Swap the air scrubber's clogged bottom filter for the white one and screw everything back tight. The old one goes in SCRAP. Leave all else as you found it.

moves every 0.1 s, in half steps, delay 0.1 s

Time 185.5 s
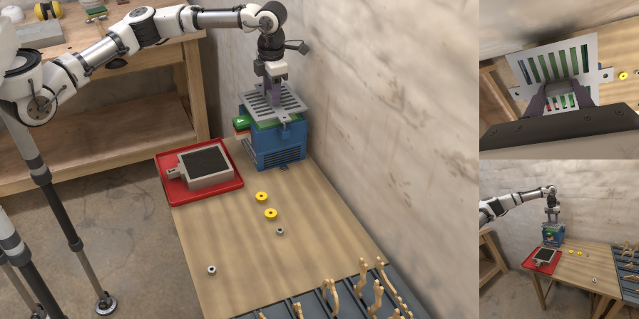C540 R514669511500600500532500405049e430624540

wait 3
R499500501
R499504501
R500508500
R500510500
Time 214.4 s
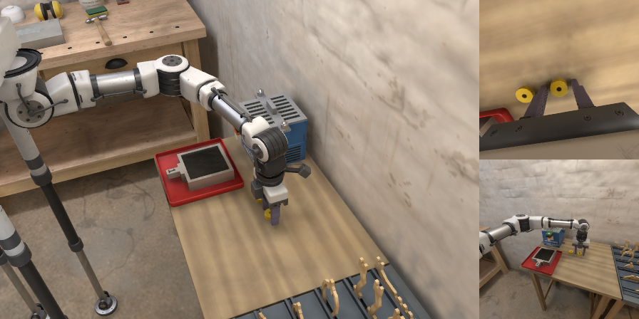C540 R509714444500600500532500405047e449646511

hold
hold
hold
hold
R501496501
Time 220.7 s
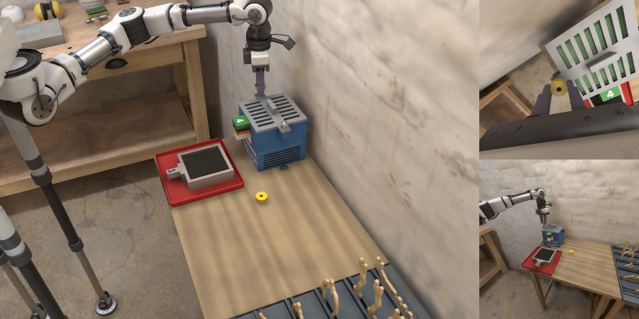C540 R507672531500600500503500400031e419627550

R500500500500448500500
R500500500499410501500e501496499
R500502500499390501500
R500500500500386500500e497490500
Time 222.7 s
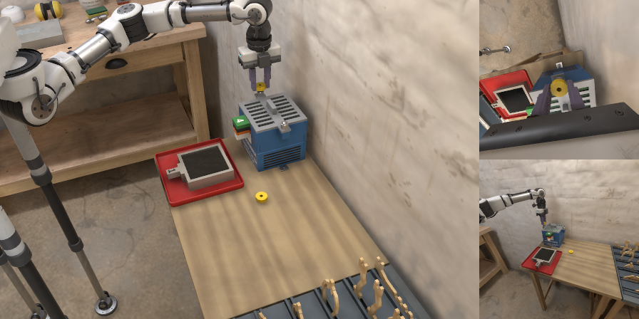C540 R507672532500600500599500511030e419625549

R499500499500614500500e499508501
R499500499499614499500
R499500499499614499500e497506503
R499500499499614499500
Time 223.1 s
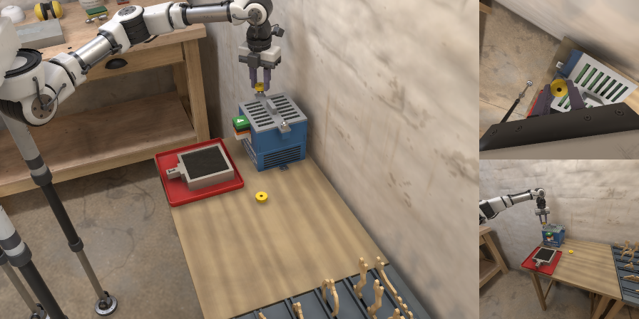C540 R508672532500600500575500434030e420627549

R499500499499614499500e499502501
R499500499499606499510
R499500499499564499509
R499500499499512499500
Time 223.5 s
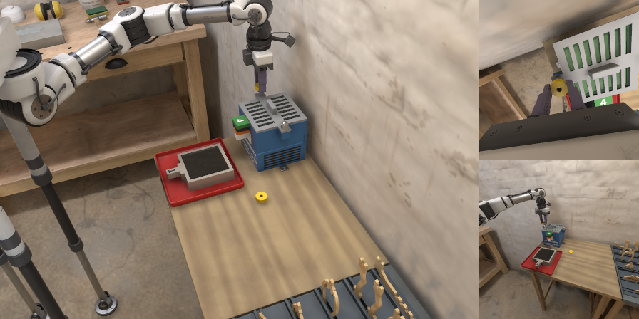C540 R508672531500600500508500400030e420628550

R499500499500454500500
R499500501500410500500e500492500
R500500500499390501500
R501500501499386501500e499490499
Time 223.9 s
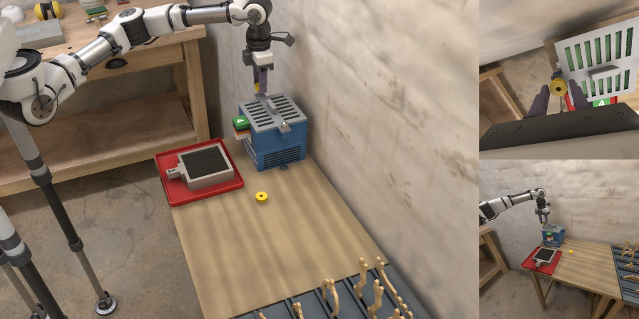C540 R507672531500600500546500411039e419627550

R500500500500386500500
R500500500500386500500
R500500500500386500500e497492500
R500500500500386500500
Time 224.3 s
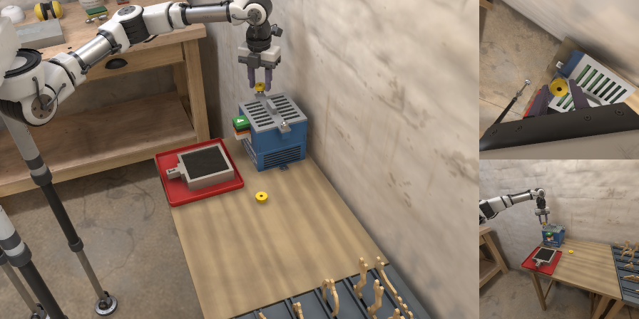C540 R507672531500600500597500475039e419626550

R500498500500386500500e497490500
R500500500500386500500
R500500500500386500500e497490500
R500500500499394501483
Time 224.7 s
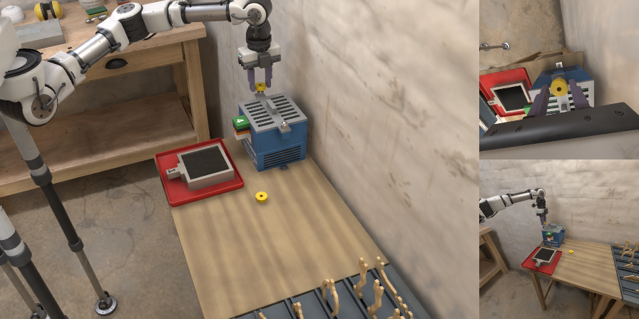C540 R507672531500600500584500555039e419624549

R500500500500436500500
R500502500500488500500
R500500500500548500500e500500500
R500500500500590500500
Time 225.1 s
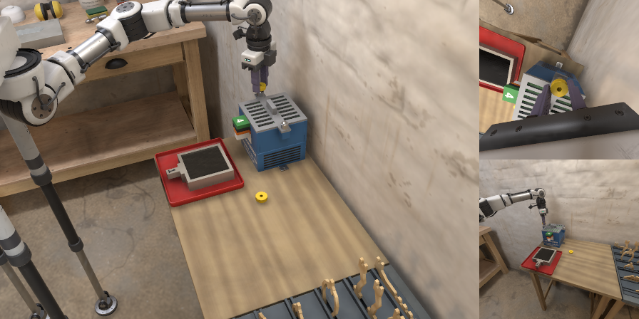C540 R507672531500600500568500573029e419624549

R500500500500610500500e500506500
R500500500500614500500
R500500500500614500490e500506500
R500500500500614500500
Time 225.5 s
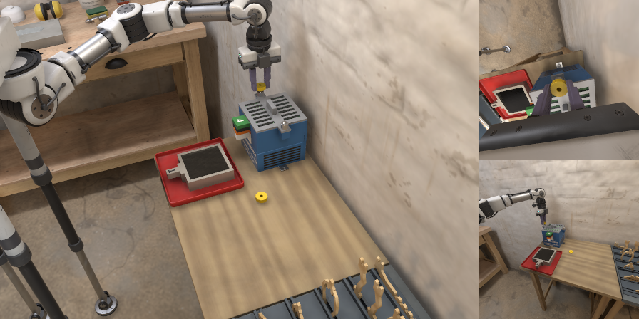C540 R507672531500600500599500511029e419625549

R500500500499614499500e501508501
R500500500499614499500
R500500500499614499500e499504501
R500500500499614499500
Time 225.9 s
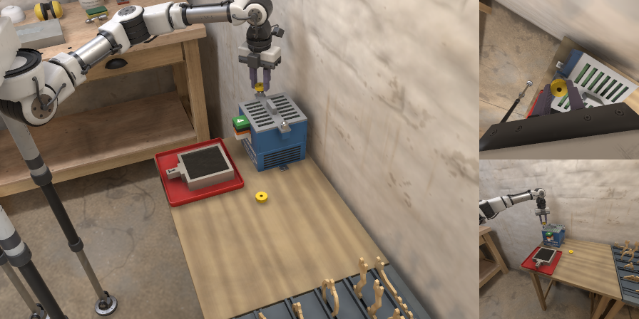C540 R508672531500600500575500434029e420627549

R500500500499614499500
R500500500499606499500e497506503
R500500500499568499500
R500500500499526499500
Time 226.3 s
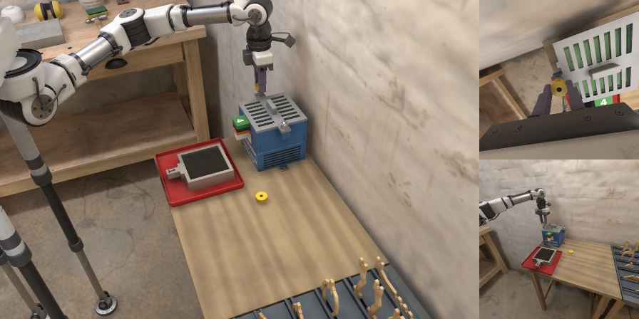C540 R508672531500600500505500400029e420628550

hold
hold
R500500500499496499510
R500500500499486499500
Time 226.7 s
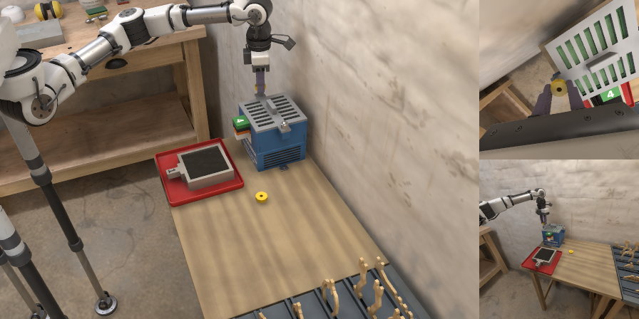C540 R508672531500600500503500400029e420628550

R500500500500448500500
R500500500499410501500e497494500
R500500500499390499500
R500500500500386500500e497490500
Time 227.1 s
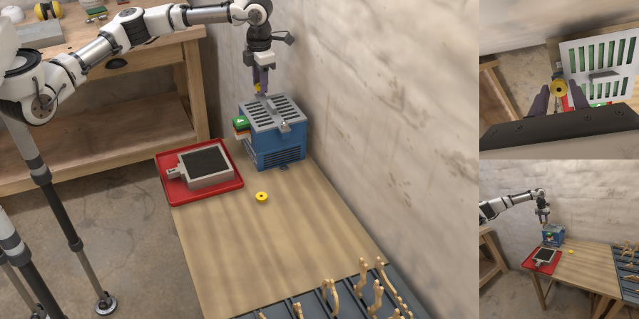C540 R507672532500600500556500417039e419627550

R499500499500386500500
R501498499500386500500
R500500500500386500500e497490500
R500500500499386501500
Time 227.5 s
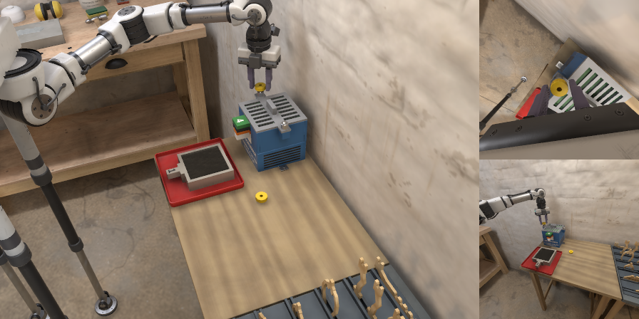C540 R507672531500600500599500485039e419626550

R500500500500386500500
R500500500500386500500e497492500
R500500500500386500500
R500498500500394500483e499490499
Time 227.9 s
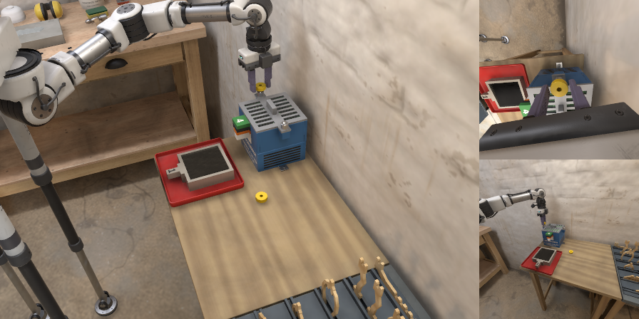C540 R507672531500600500577500564039e419624549

R500500500500438500500
R500500500500490500500
R500500500500548500500
R500500500500590500500e503506500
